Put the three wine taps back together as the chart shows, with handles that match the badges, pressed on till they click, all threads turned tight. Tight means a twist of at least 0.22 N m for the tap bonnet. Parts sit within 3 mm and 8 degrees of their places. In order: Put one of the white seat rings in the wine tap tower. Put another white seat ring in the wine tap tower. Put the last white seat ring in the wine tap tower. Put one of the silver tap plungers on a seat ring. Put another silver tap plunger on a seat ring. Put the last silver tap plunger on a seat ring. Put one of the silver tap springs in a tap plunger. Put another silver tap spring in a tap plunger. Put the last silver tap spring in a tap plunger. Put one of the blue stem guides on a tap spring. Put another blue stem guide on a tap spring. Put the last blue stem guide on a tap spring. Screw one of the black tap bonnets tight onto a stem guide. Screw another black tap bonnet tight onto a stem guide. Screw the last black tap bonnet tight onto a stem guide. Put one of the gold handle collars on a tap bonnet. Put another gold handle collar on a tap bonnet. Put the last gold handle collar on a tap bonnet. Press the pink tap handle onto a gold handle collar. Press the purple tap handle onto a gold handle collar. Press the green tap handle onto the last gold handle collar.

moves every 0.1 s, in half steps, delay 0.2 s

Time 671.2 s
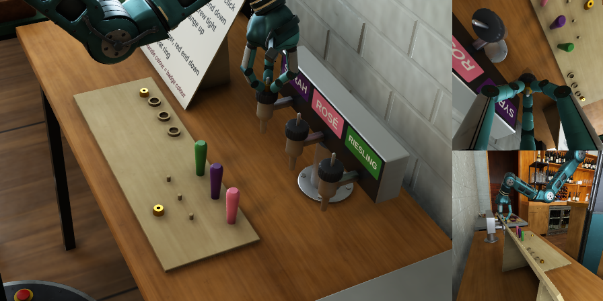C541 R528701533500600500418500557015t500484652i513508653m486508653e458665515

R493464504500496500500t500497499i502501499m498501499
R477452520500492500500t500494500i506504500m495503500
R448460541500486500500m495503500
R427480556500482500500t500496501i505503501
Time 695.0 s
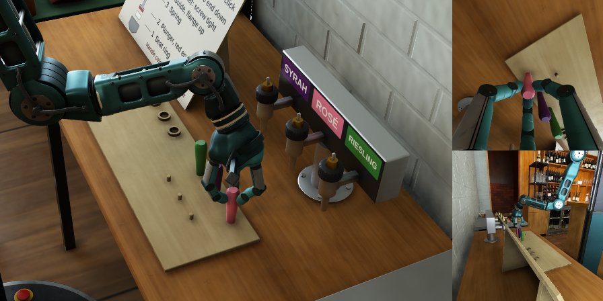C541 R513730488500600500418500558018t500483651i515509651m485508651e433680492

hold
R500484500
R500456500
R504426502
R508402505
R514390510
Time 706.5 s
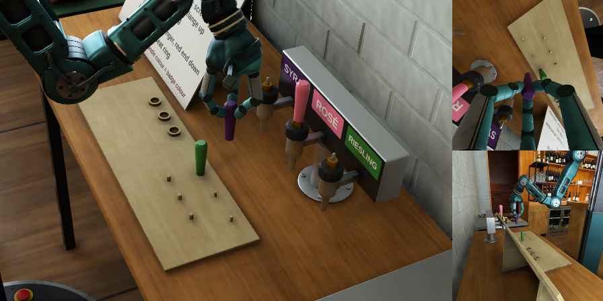C541 R513695514500600500418500558018t500484651i515509651m485509651e449673506

R551424569
R551436569
R541472552
R523504533
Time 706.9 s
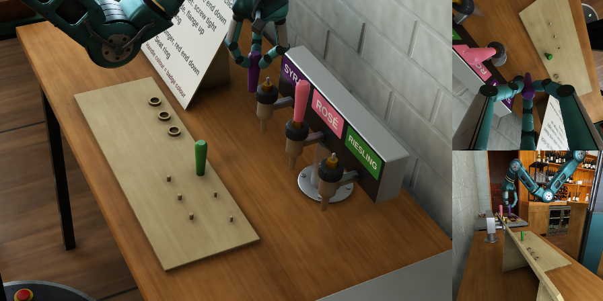C541 R523678527500600500418500557018t500484651i515509651m485509651e464660516

R510516512
R502508503
R499504498
hold
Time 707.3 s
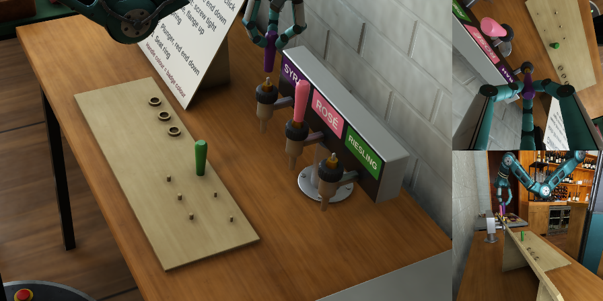C541 R528678534499600500418499557018t500484651i515509651m485509651e465657519

hold
hold
R502510499
R503520498
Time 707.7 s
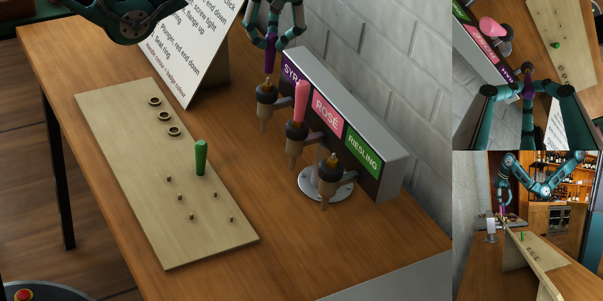C541 R528678533500600501418500557018t500484651i515509651m485509651e465657518

R501522497
R499518498
hold
hold
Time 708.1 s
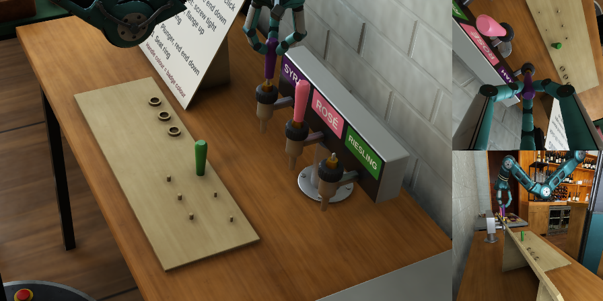C541 R528682533500600501418499557018t500484651i515509651m485509651e464659518

hold
R500506500t500529481i463479469m537479469
R500514500t500531479i462478466m538478466
R500520500m539478465
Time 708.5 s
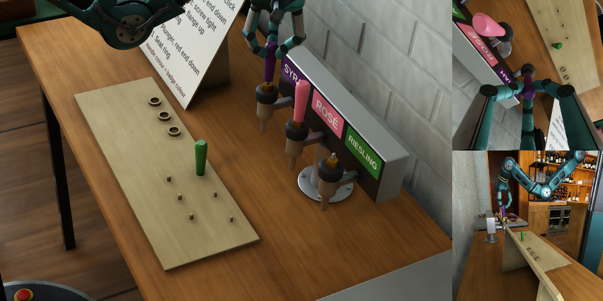C541 R528683533500600501418500557018t500484651i515509651m485509651e463659517

R500520500m539478465
R500522500
R500528500498500501500
R500534500
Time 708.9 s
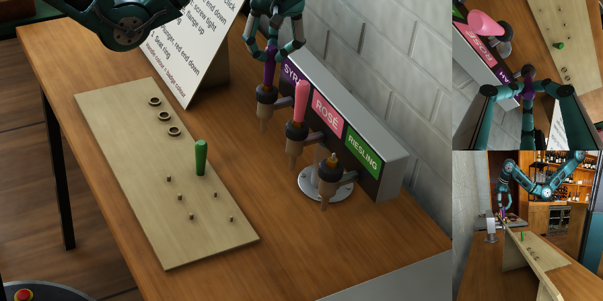C541 R528685533501600501418500557017t500485651i515509651m485509651e463660517

R500538500
R500538500
hold
hold
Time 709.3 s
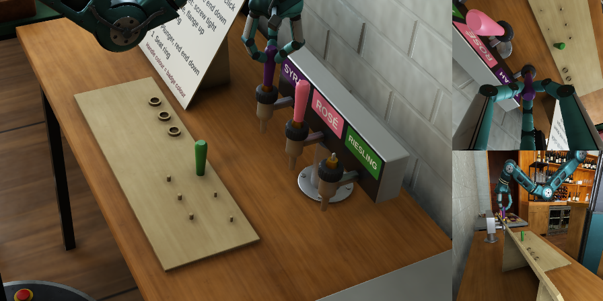C541 R528685533502600501418501557017t500485650i515509650m485509650e462660517

R500524500
R500514500
R503506501
R500500500
R500498500
